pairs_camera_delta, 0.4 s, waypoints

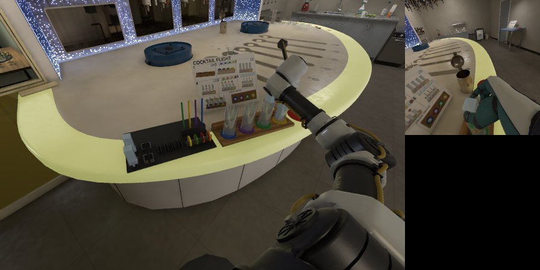R 330 -234 767, -26 9 96, 93 -25 27, 18, tips 15 23 124, 15 66 126, 7 45 63, -10 43 56, -22 41 51. Base. Head -35 41. Camera 595, 0 -74 -67

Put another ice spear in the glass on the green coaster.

position x=-1 y=+43 z=+37 rotation rx=+0.0 ry=+0.0 rz=+0.0 grip=-15 thumb thumb_x=+1 thumb_y=+10 thumb_z=-2 index index_x=+2 index_y=-9 index_z=-3 ring ring_x=+0 ring_y=+0 ring_z=+0 little little_x=+0 little_y=+0 little_z=+0 | base forward=+0 left=+0 turn_left=+0.0 | head pan=+0.1 tilt=+0.0
